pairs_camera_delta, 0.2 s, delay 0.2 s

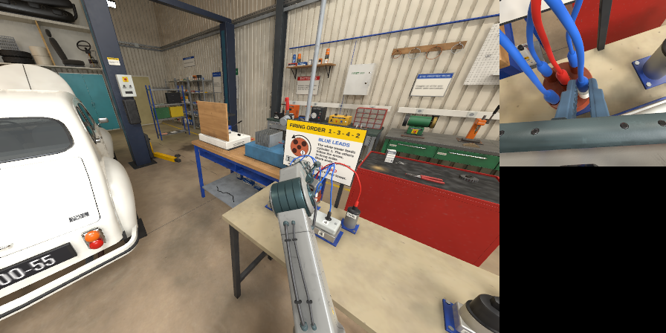R 356 122 896, 60 47 65, 53 37 -76, 14. Base. Camera 655, 0 -90 -43

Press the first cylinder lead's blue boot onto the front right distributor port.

position x=+1 y=+15 z=+7 rotation rx=-0.2 ry=+0.0 rz=+0.2 grip=-14 | base forward=+0 left=+0 turn_left=+0.0
